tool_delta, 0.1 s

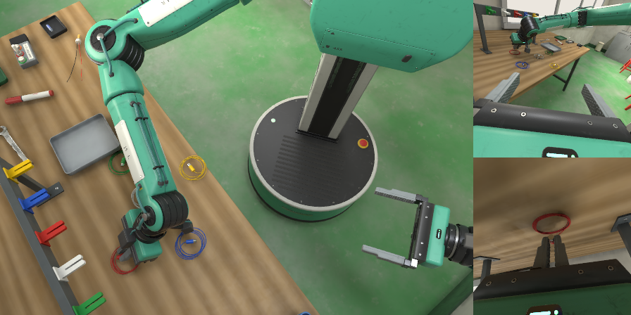R -260 828 127, -58 76 -28, 41 -3 -91, 9. L 276 664 166, -92 19 35, 34 -6 94, 110. Camera 871, 0 91 41, 100 -1 0

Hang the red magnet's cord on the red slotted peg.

R479497475497499529491 L500500500500500500500
